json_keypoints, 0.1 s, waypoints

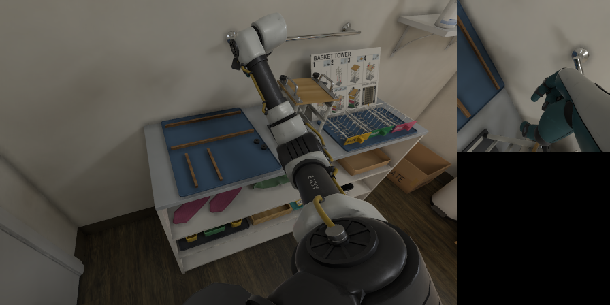R 530 -612 285, -2 -44 -90, 99 -11 3, 22, tips 15 21 124, 15 73 125, 6 43 74, -10 40 66, -21 39 59. Base. Head -43 43. Camera 84 -62 627, 49 -50 -72, -68 -73 4
{"arm": {"points": [532.6, -559.2, 392.4, 508.8, -609.3, 283.9, 550.4, -614.1, 285.1], "thumb": [14.5, 21.3, 124.1], "index": [15.2, 73.0, 125.0], "middle": [6.0, 43.3, 74.0], "ring": [-10.1, 40.4, 65.8], "little": [-21.2, 38.7, 59.5]}, "base": [0.0, 0.0, 0.000], "head": [-0.751, 0.750]}

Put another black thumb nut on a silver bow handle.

{"arm": {"points": [541.3, -568.4, 343.0, 506.8, -610.8, 234.2, 546.3, -622.6, 234.1], "thumb": [14.8, 21.6, 124.2], "index": [15.1, 73.1, 124.9], "middle": [5.9, 43.7, 73.8], "ring": [-10.2, 40.3, 65.8], "little": [-21.5, 39.5, 58.5]}, "base": [-0.1, -0.2, 0.000], "head": [-0.749, 0.748]}
